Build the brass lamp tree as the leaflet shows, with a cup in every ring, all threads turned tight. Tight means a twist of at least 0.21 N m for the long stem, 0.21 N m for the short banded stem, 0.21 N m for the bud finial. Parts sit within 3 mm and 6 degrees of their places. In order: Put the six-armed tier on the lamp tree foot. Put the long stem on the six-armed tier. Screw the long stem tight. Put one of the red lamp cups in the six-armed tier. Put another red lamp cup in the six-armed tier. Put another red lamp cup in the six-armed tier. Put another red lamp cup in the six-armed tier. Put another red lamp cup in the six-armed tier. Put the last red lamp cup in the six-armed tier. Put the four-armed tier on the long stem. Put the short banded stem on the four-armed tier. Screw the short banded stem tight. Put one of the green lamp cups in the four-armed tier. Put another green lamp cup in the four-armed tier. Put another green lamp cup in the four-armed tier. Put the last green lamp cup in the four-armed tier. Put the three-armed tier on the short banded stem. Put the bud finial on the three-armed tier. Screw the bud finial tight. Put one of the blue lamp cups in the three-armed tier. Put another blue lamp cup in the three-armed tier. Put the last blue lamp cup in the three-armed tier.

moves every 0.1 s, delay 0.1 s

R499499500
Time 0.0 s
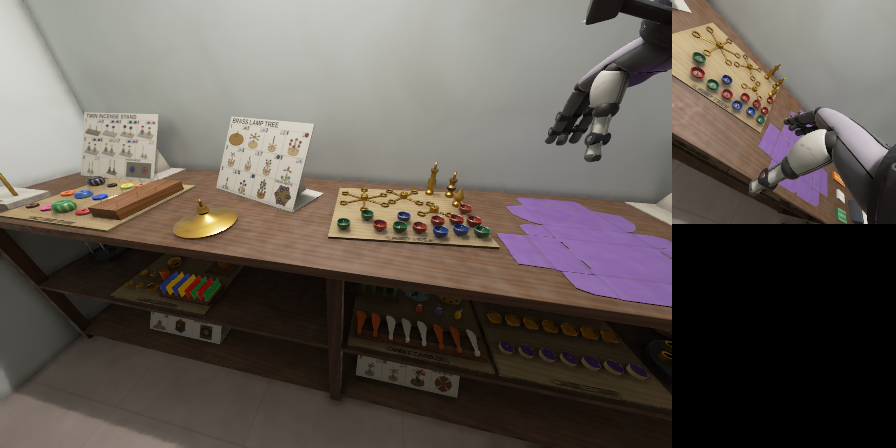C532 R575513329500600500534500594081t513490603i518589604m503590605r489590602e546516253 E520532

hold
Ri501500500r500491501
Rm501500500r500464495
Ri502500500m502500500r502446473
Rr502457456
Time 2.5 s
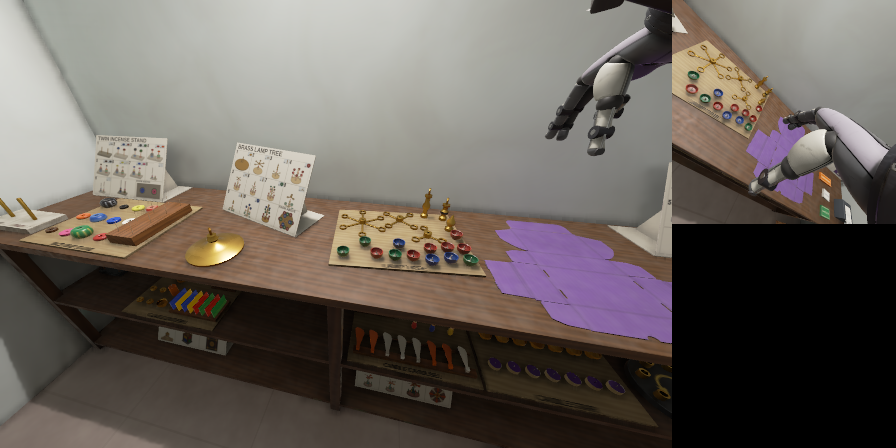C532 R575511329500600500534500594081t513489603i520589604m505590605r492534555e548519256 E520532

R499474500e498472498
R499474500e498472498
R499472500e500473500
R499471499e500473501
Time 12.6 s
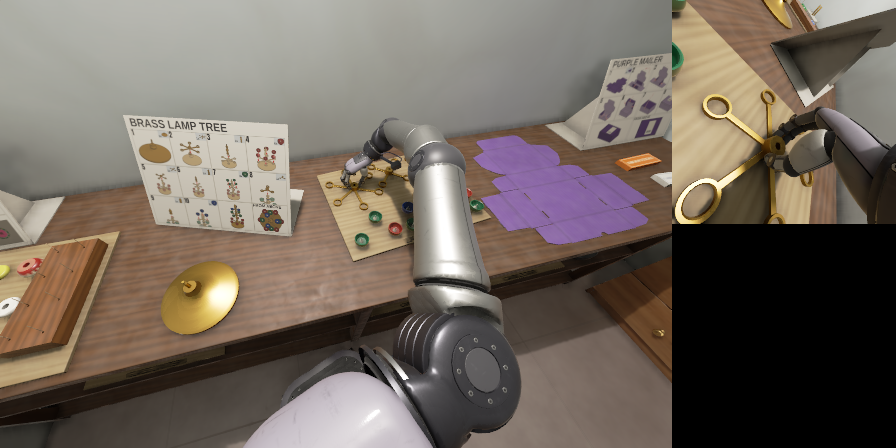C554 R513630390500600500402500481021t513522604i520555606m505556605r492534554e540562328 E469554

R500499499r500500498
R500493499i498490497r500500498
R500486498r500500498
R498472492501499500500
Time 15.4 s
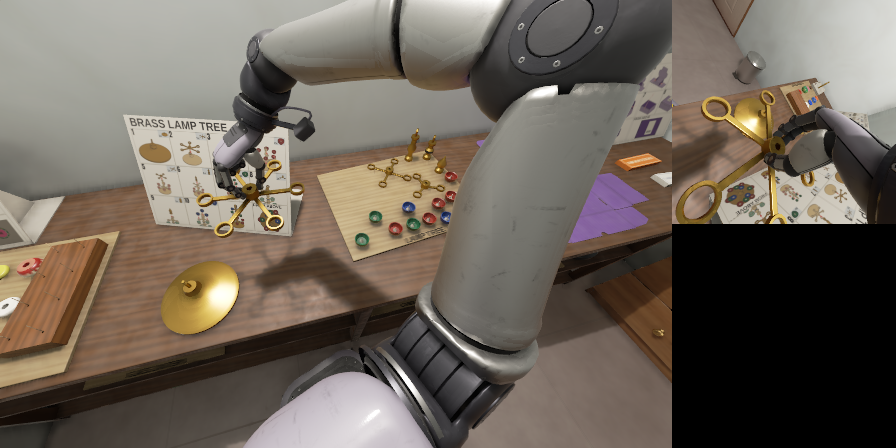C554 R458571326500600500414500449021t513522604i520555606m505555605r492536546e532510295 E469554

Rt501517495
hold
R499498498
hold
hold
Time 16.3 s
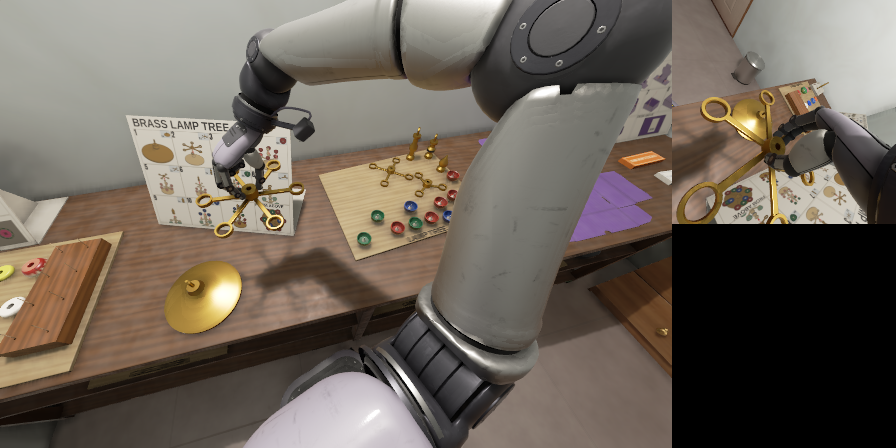C554 R457571326500600500414500449021t513522604i520555606m505555605r492536546e532510295 E469554

B513546499
B511541500
B508529500
B504513500
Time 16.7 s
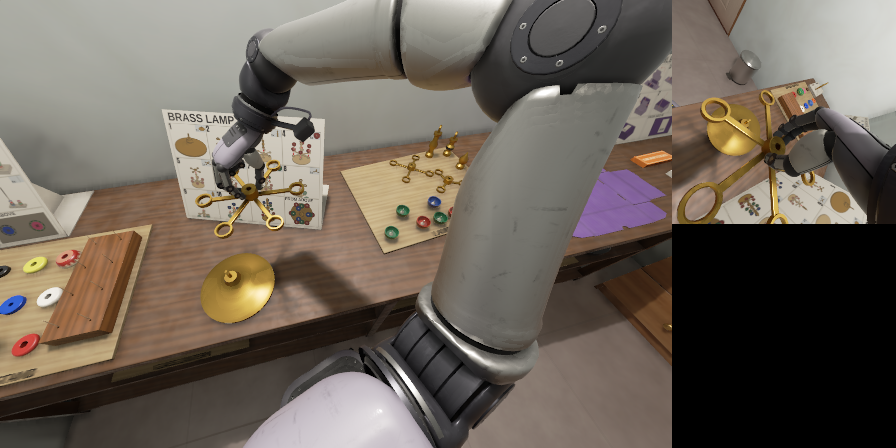C554 R459571326501600500414501449021t513522604i520555606m505555605r492536546e535510296 E469554

hold
hold
hold
hold
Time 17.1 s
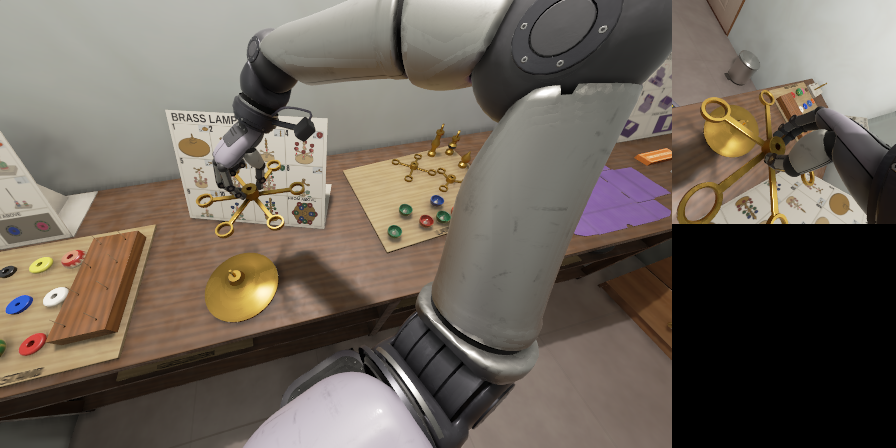C554 R458571326500600500414500449021t513522604i520555606m505555605r492536546e531510295 E469554

hold
hold
hold
R494508492500499500500
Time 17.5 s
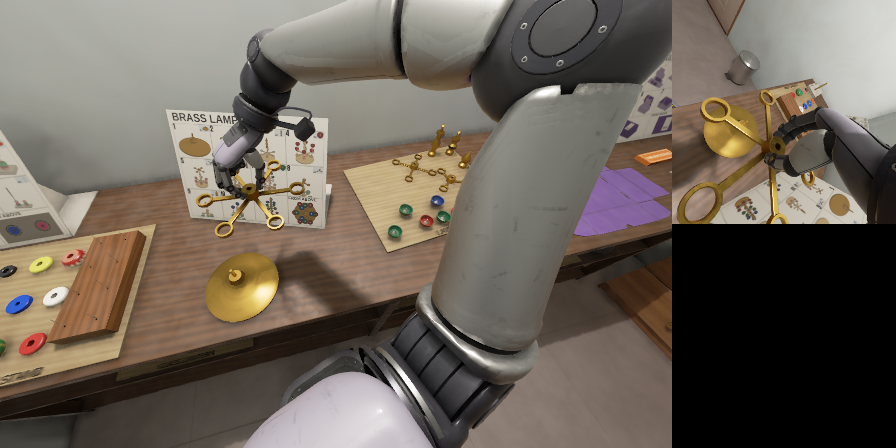C554 R458571326500600500414500449021t513522604i520555606m505555605r492536546e532510295 E469554

R486518485500498500500
R478530477500496500500
R474537472500495500500
R472542469500495500500
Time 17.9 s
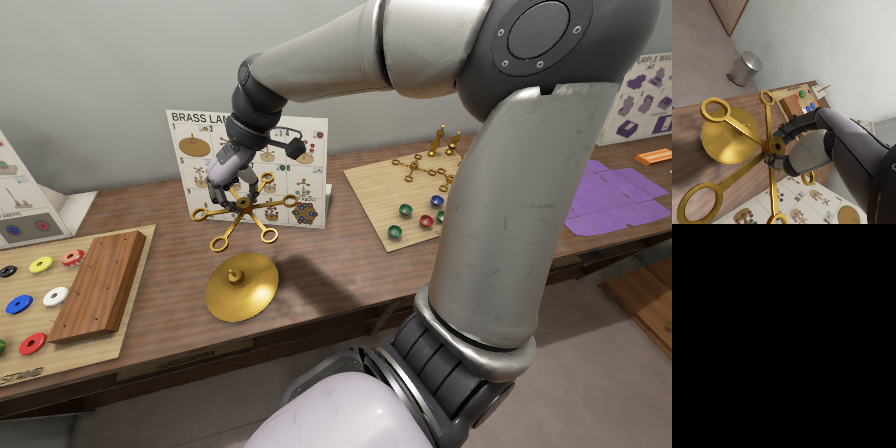C554 R453578321500600500416500446021t513522604i520555606m505555605r492536546e530511296 E469554

R471543469500495500500
R472544469500495500500
R474544471500496500500
R479540477500497501500
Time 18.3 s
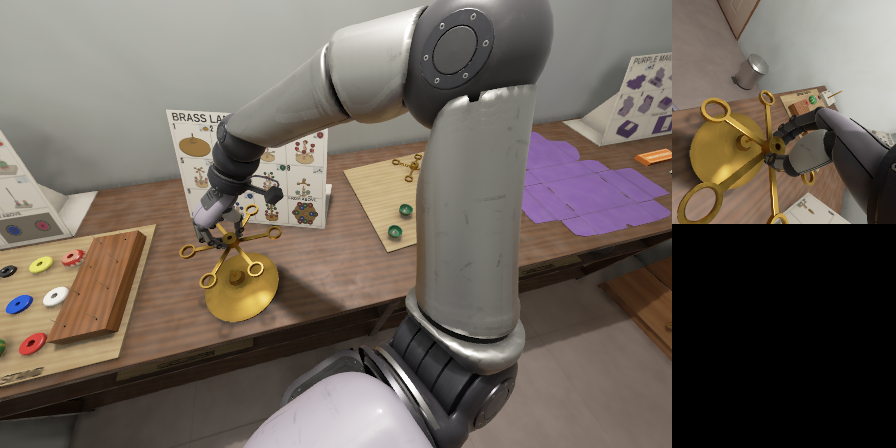C554 R444593311501600500419501441021t513522604i520555606m505555605r492536546e521514299 E469554

R486534484500498501500
R492521491
hold
hold
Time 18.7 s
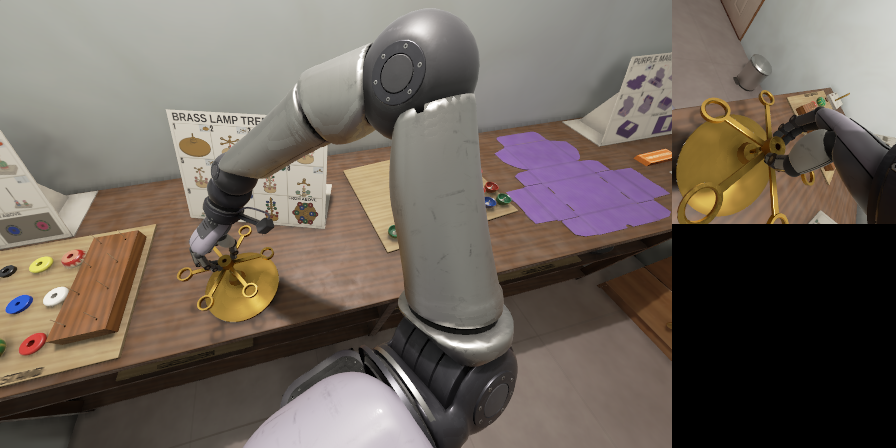C554 R439604306500600500420500440021t513522604i520555606m505555605r492536546e514518303 E469554

R500499498
hold
hold
R500499499
R500502499
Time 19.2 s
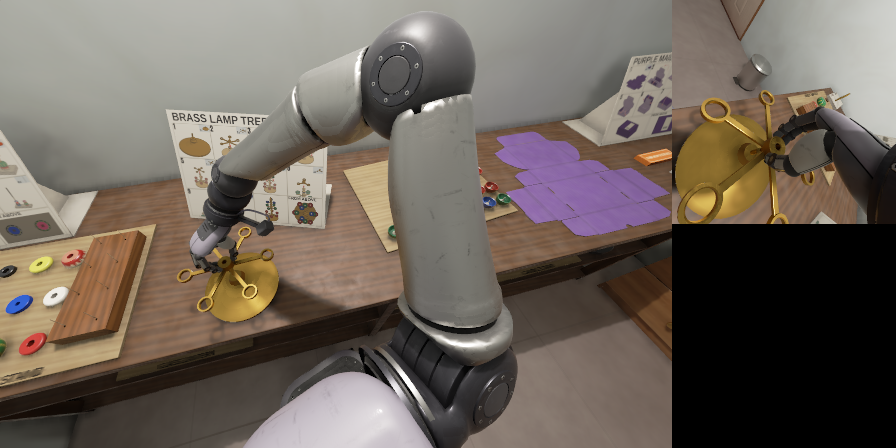C554 R439605306500600500420500440021t513522604i520555606m505555605r492536546e514519304 E469554

R500504498
R500505498500501500500e496501499
R500506498
R500506498
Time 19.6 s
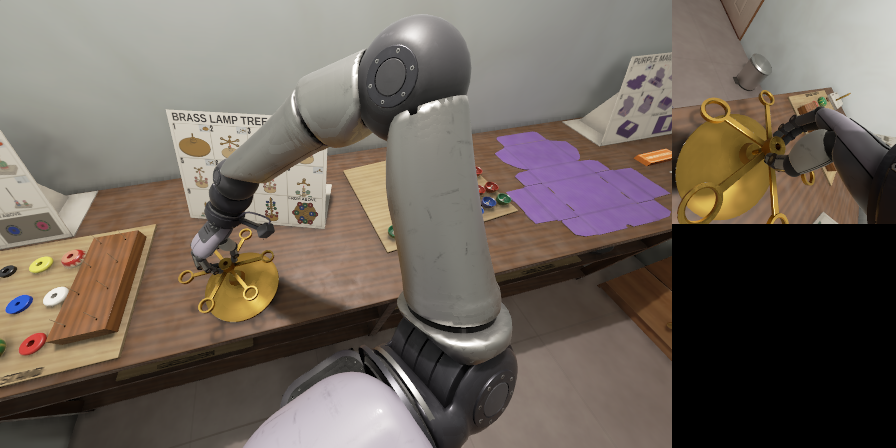C554 R439607306500600500420500440021t513522604i520555606m505555605r492536546e513519304 E469554

R499506498500501500500
R499505498
R500505499
R500505499
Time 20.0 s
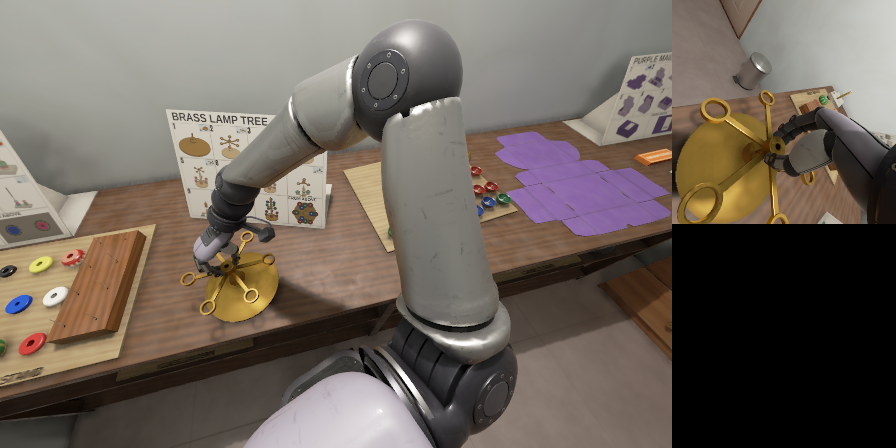C554 R439609305500600500419500441021t513522604i520555606m505555605r492536546e512520305 E469554

R500505499
R500505499
R500505499
R500505499
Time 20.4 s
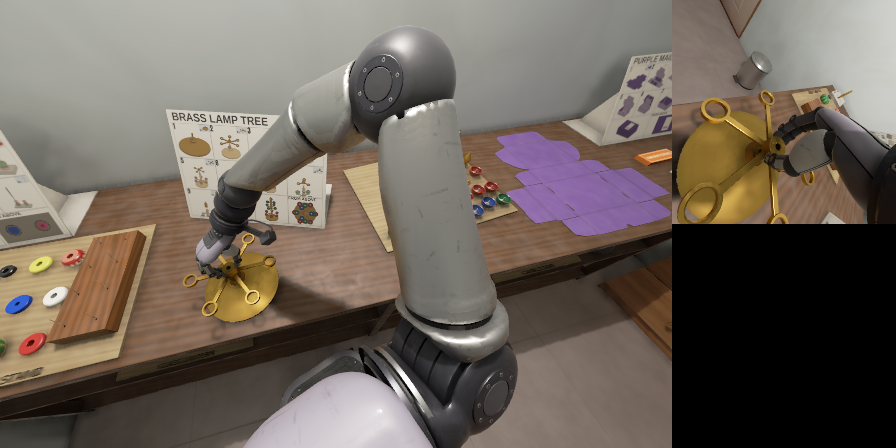C554 R439611305500600500419500441021t513522604i520555606m505555605r492536546e512521306 E469554

R500505499
R500505499
R500505499
R500505499
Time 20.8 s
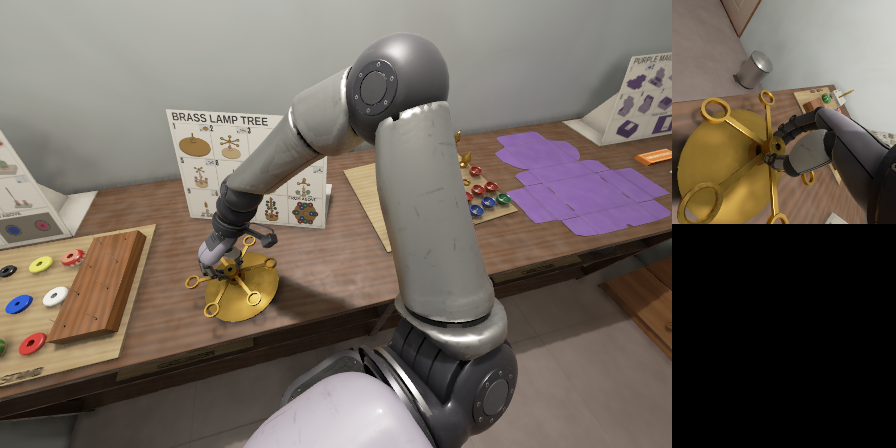C554 R439614305500600500419500441021t513522604i520555606m505555605r492536546e511522307 E469554

R500505499
R500505499
R500505499
R500504499
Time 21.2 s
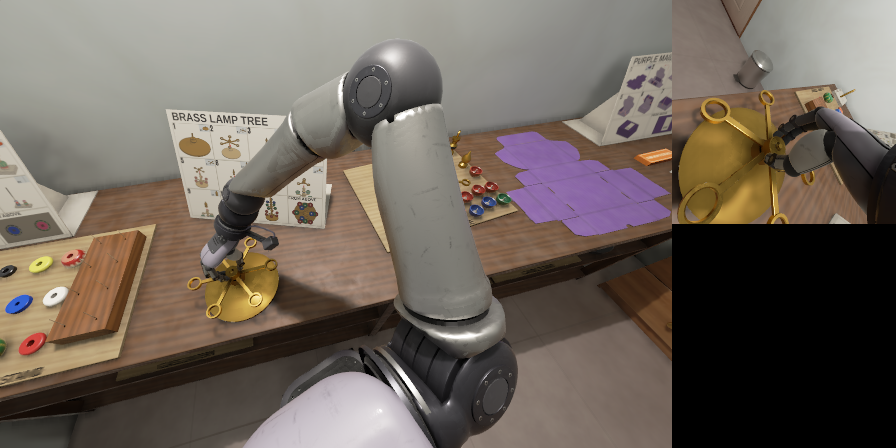C554 R439616305500600500419500441021t513522604i520555606m505555605r492536546e511524308 E469554

hold
hold
R500499499
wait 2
Rt501510497i499494498m500496498
R500498499t500502500i500499500m500499500
R500495499t500499500i500501500m500501500
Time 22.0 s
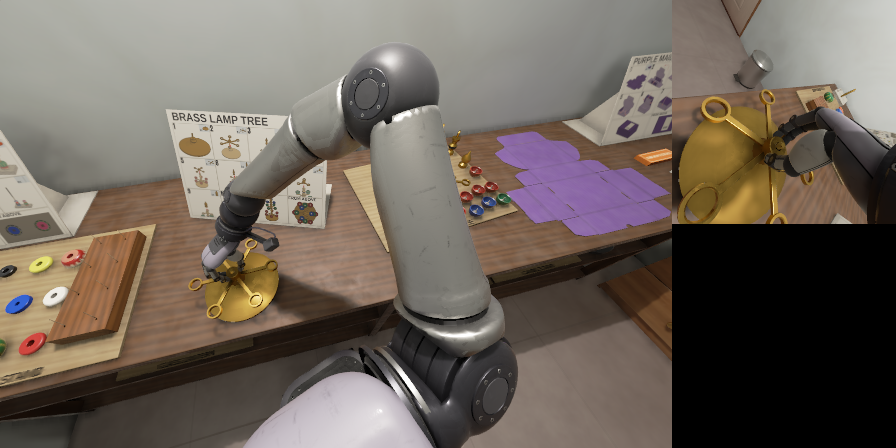C554 R439617305500600500419500441021t513521604i520555606m505556605r492536546e511524309 E469554

R500490499t500498500i500503500m500502500
R500482499t500497500i500504500m500504500
R500474499t500494500i500508500m500506500r500499501
R499470499t500494500i500508500m500507500r500499504
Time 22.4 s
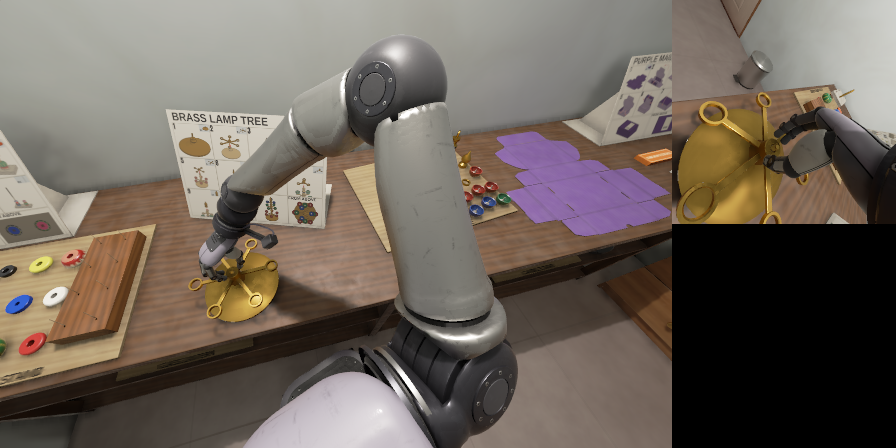C554 R439613305500600500419500441028t512519605i520559606m505559605r492536546e511523307 E469554

R499471499r500498505
R500480499r500498505
Rr500499505
Ri500500499r500500504
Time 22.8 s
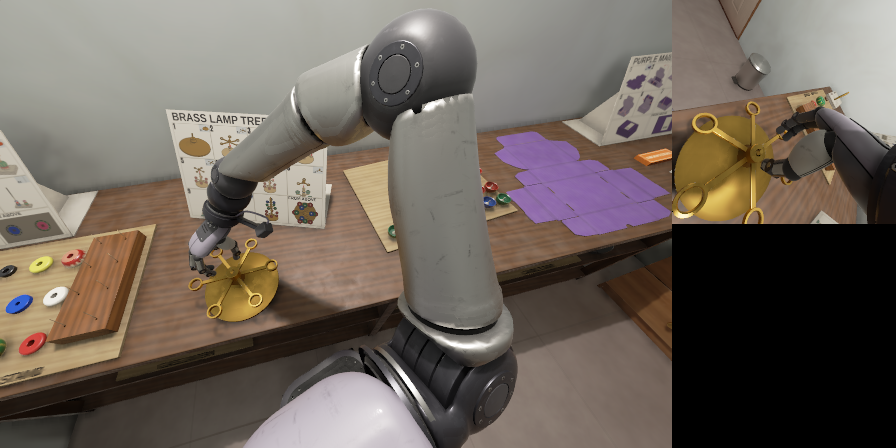C554 R439604305500600500419500441039t512514604i520566606m505565605r492533552e514518304 E469554

hold
hold
hold
B499497500
B497489500
